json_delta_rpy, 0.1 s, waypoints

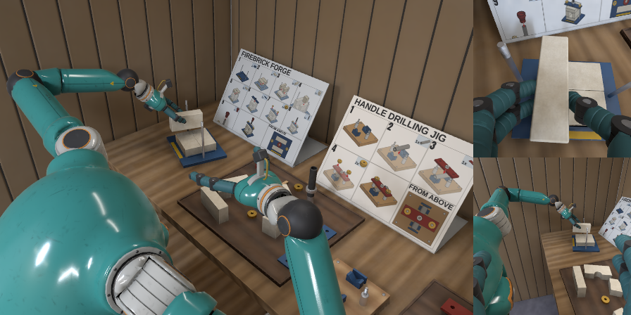R 301 -92 362, 1 99 -14, 100 -2 -1, 126, tips 0 -75 146, 12 74 147, -12 74 147. L 478 536 121, 68 -11 -72, -15 -99 0, 26, tips 0 21 145, 12 -22 147, -12 -22 146. Base. Camera -75 -728 895, 43 70 -57, 85 -53 0

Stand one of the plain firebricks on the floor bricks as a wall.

{"right": {"position": {"x": -1.1, "y": -0.2, "z": 1.2}, "rotation": {"roll": 0.0, "pitch": 0.1, "yaw": 0.0}}, "left": {"position": {"x": 3.6, "y": 1.9, "z": -10.4}, "rotation": {"roll": 0.1, "pitch": 0.0, "yaw": 0.0}, "grip": 0.09, "thumb": {"thumb_x": 0.0, "thumb_y": -24.0, "thumb_z": -10.0}, "index": {"index_x": 0.0, "index_y": 21.4, "index_z": -8.4}, "middle": {"middle_x": 0.0, "middle_y": 18.6, "middle_z": -6.9}}, "base": {"forward": 0.0, "left": 0.1, "turn_left": 0.0}}
